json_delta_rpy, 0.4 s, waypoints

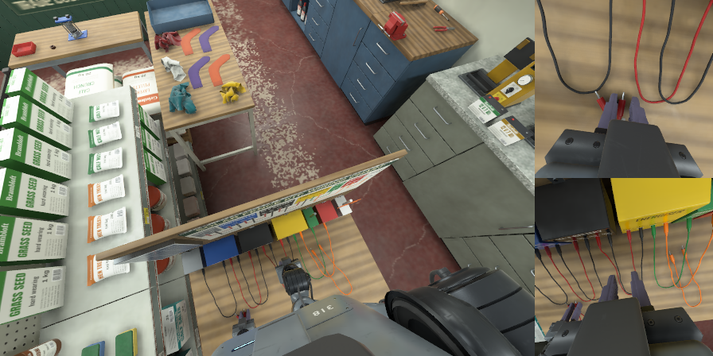R 126 -69 217, 19 0 -98, 0 -100 0, 26. L -37 185 16, 36 -2 -93, -7 -100 0, 24. Base. Camera 213 -19 1060, 34 -12 -93, -33 -94 0

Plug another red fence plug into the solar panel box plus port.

{"right": {"position": {"x": 0.1, "y": -0.2, "z": 0.1}}, "left": {"position": {"x": -15.4, "y": 0.1, "z": 0.0}, "rotation": {"roll": 0.0, "pitch": 0.2, "yaw": 0.0}}, "base": {"forward": 0.1, "left": 0.0, "turn_left": 0.0}}
